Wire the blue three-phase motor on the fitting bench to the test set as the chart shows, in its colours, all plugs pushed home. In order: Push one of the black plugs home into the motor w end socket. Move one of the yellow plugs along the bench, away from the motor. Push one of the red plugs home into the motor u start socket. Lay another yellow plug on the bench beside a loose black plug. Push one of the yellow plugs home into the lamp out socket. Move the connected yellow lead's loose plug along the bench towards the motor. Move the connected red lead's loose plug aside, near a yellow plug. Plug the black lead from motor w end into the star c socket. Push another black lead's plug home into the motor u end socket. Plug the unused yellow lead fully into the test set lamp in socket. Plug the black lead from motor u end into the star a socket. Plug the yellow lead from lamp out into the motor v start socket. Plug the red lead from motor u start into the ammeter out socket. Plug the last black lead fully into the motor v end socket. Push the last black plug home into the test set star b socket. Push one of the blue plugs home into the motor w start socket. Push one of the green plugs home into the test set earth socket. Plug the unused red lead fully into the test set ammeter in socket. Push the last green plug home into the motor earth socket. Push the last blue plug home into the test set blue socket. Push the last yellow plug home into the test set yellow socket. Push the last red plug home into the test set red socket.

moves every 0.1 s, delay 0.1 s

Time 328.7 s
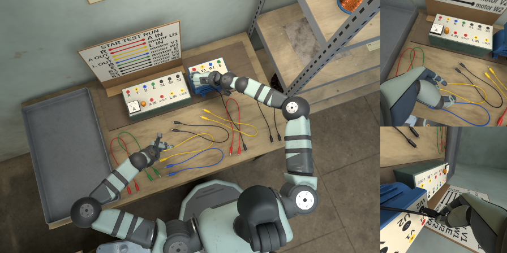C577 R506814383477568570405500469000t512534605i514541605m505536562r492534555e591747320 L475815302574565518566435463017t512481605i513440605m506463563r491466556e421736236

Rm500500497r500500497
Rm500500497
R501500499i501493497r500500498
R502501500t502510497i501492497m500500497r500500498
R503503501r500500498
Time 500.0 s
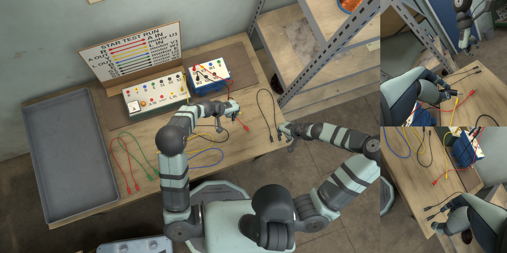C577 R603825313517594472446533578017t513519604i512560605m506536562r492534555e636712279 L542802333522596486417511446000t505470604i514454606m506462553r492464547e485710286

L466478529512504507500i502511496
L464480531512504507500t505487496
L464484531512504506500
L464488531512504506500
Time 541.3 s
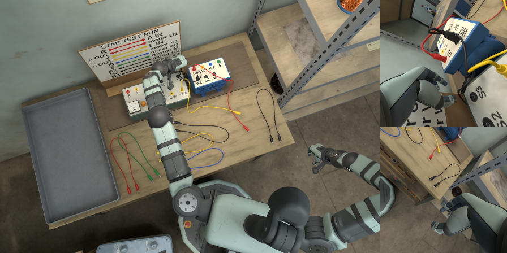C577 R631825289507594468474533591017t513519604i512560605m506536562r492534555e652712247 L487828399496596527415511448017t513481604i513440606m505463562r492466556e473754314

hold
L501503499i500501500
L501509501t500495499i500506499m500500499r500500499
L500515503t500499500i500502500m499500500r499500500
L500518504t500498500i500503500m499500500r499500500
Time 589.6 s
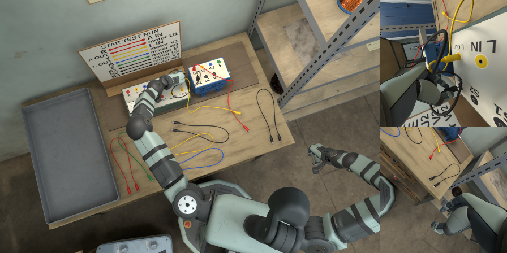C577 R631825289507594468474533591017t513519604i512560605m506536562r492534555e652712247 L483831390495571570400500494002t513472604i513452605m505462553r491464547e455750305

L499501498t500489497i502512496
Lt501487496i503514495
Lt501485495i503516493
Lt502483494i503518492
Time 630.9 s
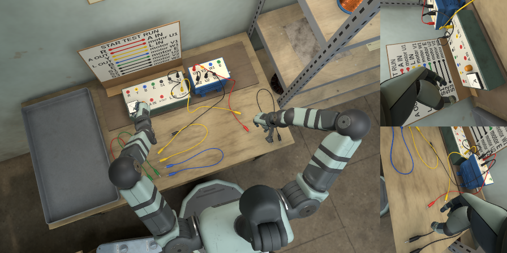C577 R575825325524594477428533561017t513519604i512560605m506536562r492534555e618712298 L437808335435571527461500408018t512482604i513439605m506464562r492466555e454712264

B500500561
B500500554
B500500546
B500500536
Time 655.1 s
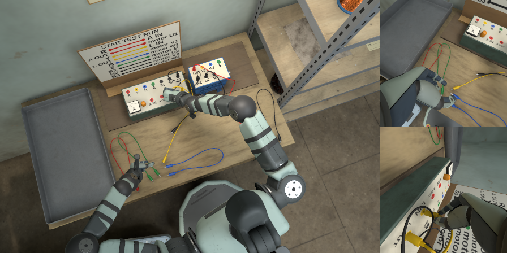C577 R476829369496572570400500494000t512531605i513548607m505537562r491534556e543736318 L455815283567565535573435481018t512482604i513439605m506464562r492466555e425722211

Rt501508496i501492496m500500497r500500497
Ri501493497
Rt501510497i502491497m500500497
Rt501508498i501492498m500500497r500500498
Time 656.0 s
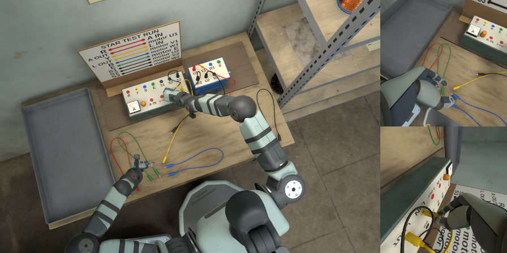C577 R476828368496572570400500494000t512532605i513546606m505537556r491534550e543736318 L455815283567565535573435481018t512482604i513439605m506464562r492466555e425722211

R504502501t501509497i502491496m500500499r500501499
R504504501t501511497i502489496m500501498r500501498
R504506501t501512496i502488495
R504509501t501513496i502487495r500501498
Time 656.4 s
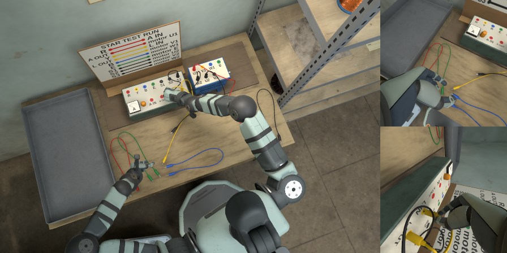C577 R477829369496571570400500494000t512532604i514547606m505538554r491536548e543737318 L455815283567565535573435481018t512482604i513439605m506464562r492466555e425722211

R504511501t502514495i503485494m500500499
R505512500t503515495i503484494
Rt502511497i502488496
R507512499t502508498i500491497m500499501r500499501
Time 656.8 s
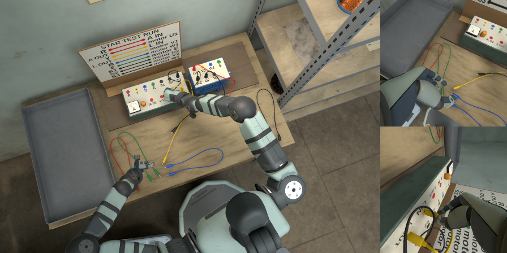C577 R477830369495571570400499494000t511533605i516548606m505538553r491536547e543738319 L455815282567565535573435481018t512482604i513439605m506464562r492466555e425722211

Rt503509497i500488496m500499502r500499502
R506510500t504511496i502487495
Rt503513496i502486495
Rt503513495i503484494
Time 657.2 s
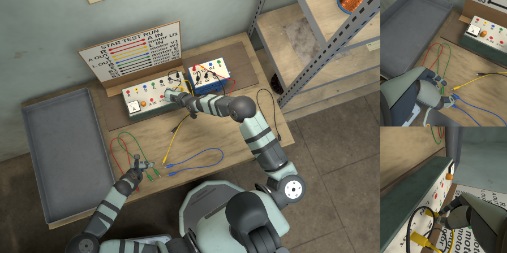C577 R477831369495571570400499494000t510532605i513548606m505537555r491536549e543739319 L455815283567565535573435481018t512482604i513439605m506464562r492466555e425722211

Rt503514495i503483494m500501499r500500499
Rt504515494i503482493
hold
hold
hold
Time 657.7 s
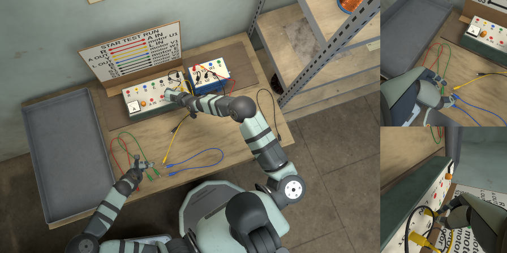C577 R477830369495571570400499494000t513532605i518548607m505538554r491535548e543738319 L455815283567565535573435481018t512482604i513439605m506464562r492466555e425722211

R504504499
R502500499
R501500499t501516494m500500499r500501499
hold
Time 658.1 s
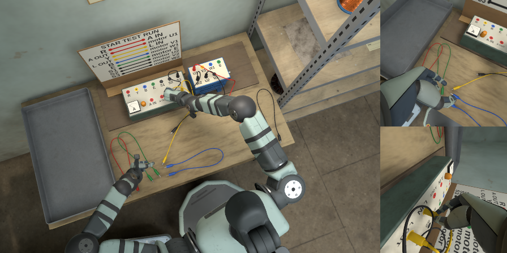C577 R477830369496571570400499494000t514532605i520547606m505538554r491536548e543738319 L455815283567565535573435481018t512482604i513439605m506464562r492466555e425722211

hold
R503501499
Rt500516494i497484493
Rt499511496i496488495m500499502r500499502
Rt499500499i494499498m500499506r500498505
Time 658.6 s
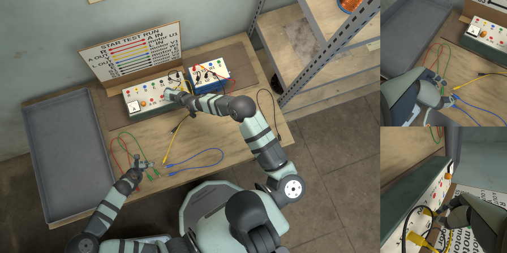C577 R477830369496571570400500494000t515531605i521546606m505538553r491536547e543737318 L455815283567565535573435481018t512482604i513439605m506464562r492466555e425722211

Rt498493499i493507499r500499506
Rt500492499i497509499m500500505r500499505
Rt500492500i498509500m500500504r500499504
Rt500496500i498505500
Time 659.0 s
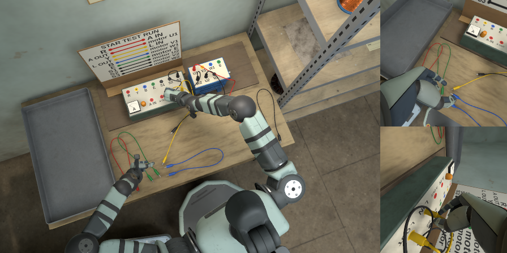C577 R477830369496572570400500494005t513527604i514551605m505537559r491535553e543738318 L455815283567565535573435481018t512482604i513439605m506464562r492466555e425722211

Rt500499500i499501500
Rm500500501
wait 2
R500498498
R500496497
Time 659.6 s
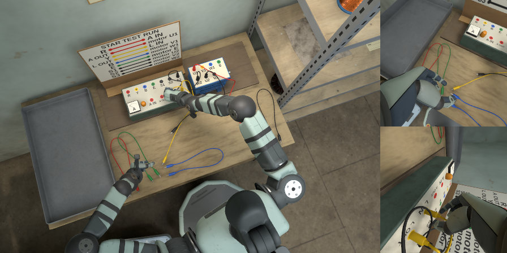C577 R477830369496572570400500494010t513523604i513556605m505536562r491534555e543738318 L455815283567565535573435481018t512482604i513439605m506464562r492466555e425722211

R500495496
R500496496
hold
hold
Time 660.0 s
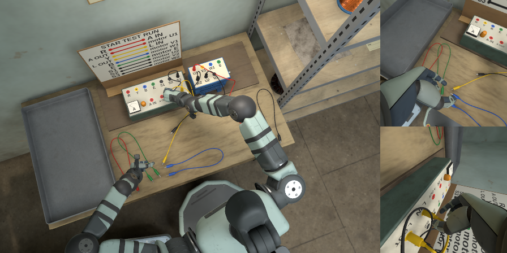C577 R477829368496572570400500494011t513523604i513556605m505536562r491534555e543736318 L455815283567565535573435481018t512482604i513439605m506464562r492466555e425722211

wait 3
R501498499
R501497499
hold
Rt500497500i500503500
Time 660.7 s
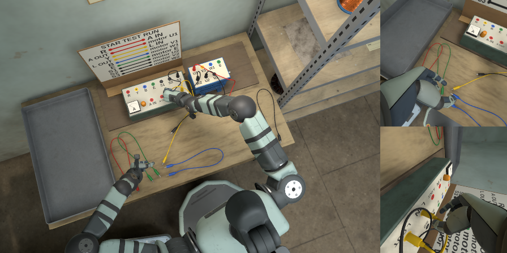C577 R476828368496572570400500494011t513523604i513556605m505536562r491534555e543736318 L455815283567565535573435481018t512482604i513439605m506464562r492466555e425722211

R502499496t500495500i500504500
R502498491i500504500
R502496486
R502493482
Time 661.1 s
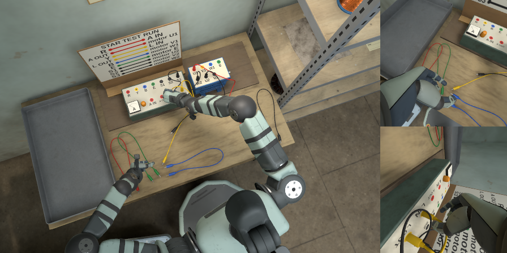C577 R477828366496572570400500494016t513519604i513559605m505537562r491534555e543735317 L455815283567565535573435481018t512482604i513439605m506464562r492466555e425722211

R503485480
R503480481
R502486489
R501495496
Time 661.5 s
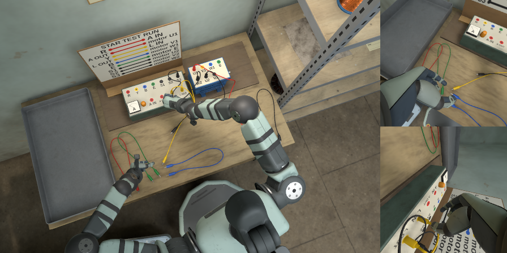C577 R477822358496572570400500494018t513518604i513560605m505537562r491534555e543727315 L455815283567565535573435481018t512482604i513439605m506464562r492466555e425722211

hold
hold
hold
hold
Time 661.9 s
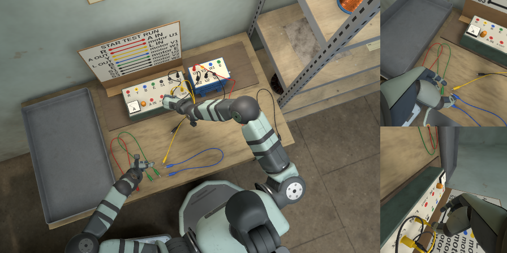C577 R477821358496572570400500494018t513518604i513560605m505537562r491534555e543726314 L455815283567565535573435481018t512482604i513439605m506464562r492466555e425722211

R502488498e506494500
R503478496499500501500
R505479492493503503500
R506486488487505504500
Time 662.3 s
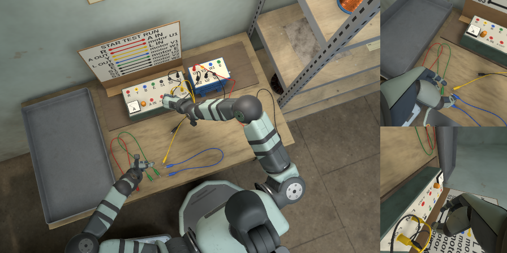C577 R477817357496572569400500494018t513518604i513560605m505537562r491534555e546723314 L455815283567565535573435481018t512482604i513439605m506464562r492466555e425722210

R506496486485506505500
R506504486484507506500
R506510488483507506500
R506512489484506506500
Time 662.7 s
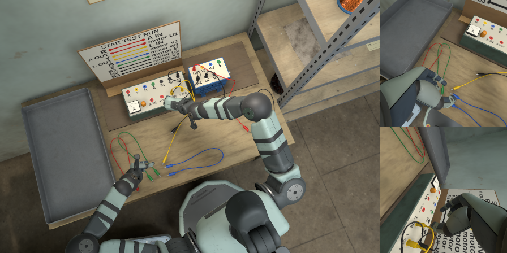C577 R479815351495585553400492504018t513518604i513560605m505537562r491534555e552720315 L455815283567565535573435481018t512482604i513439605m506464562r492466555e425722210

R506513490484507506500
R505514490483507505500
R505514491484506506500
R505515492484506506500
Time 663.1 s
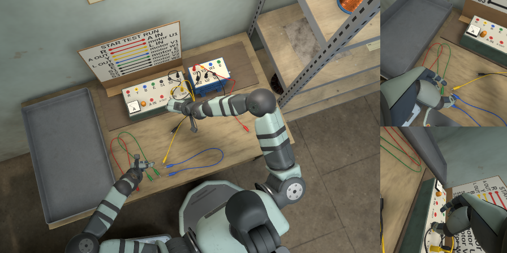C577 R481821346492595530403486518018t513518604i513560605m505537562r491534555e556725320 L455815283567565535573435481018t512482604i513439605m506464562r492466555e425722210

R505515493484507506500
R504515494484507506500
R504516494484506506500
R504517493483506505500
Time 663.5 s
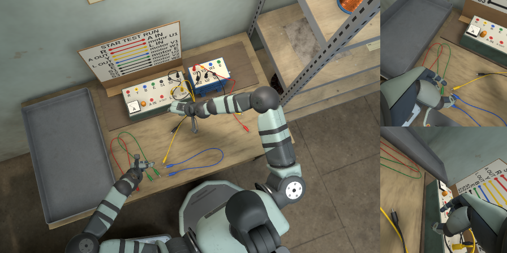C577 R482828342485599508406483531018t513518604i513560605m505537562r491534555e561732324 L455815283567565535573435481018t512482604i513439605m506464562r492466555e425722210

R504517494484507505500
R504517495484507506500
R504518496484507506500
R504518496484506506500
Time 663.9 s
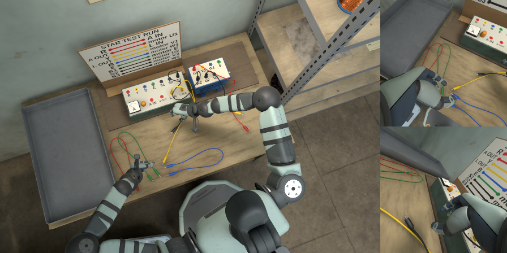C577 R483836339477596485412485544018t513518604i513560605m505537562r491534555e565742328 L455815283567565535573435481018t512482604i513439605m506464562r492466555e425722210

R503518496484506506500
R503519497484507506500
R503518498484507506500
R502518498484507506500
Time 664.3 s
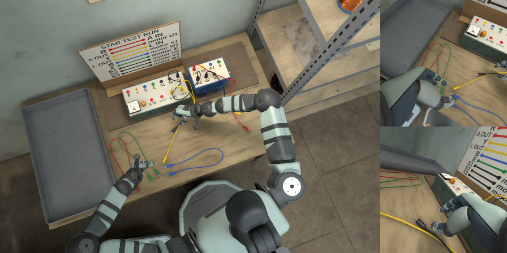C577 R484844337466588465418490556018t513518604i513560605m505537562r491534555e569754330 L455815283567565535573435481018t512482604i513439605m506464562r492466555e425722210

R502518498485506506500
R502515499487505505500
R502513499491504503500
R502511499494503502500
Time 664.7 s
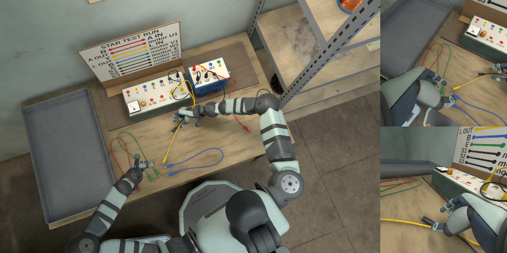C577 R485851336456575450424498565018t513518604i513560605m505537562r491534555e571766330 L455815283567565535573435481018t512482604i513439605m506464562r492466555e425722210

hold
R500501499
hold
hold
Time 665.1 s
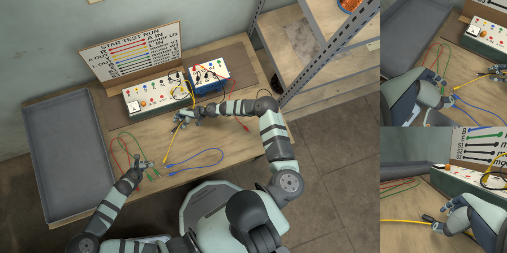C577 R485854336453571448426500567018t513518604i513560605m505537562r491534555e571770329 L455815283567565535573435481018t512482604i513439605m506464562r492466555e425722210

R501499499
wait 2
R495500496
R490501492
R489503490
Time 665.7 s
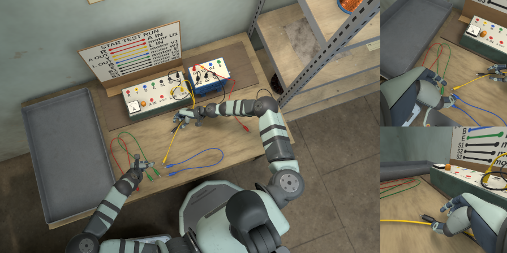C577 R484854335453571448426500567018t513518604i513560605m505537562r491534555e570770329 L455815283567565535573435481018t512482604i513439605m506464562r492466555e425722210

R490506492
R493509494
R497510498
R498506501500501501500
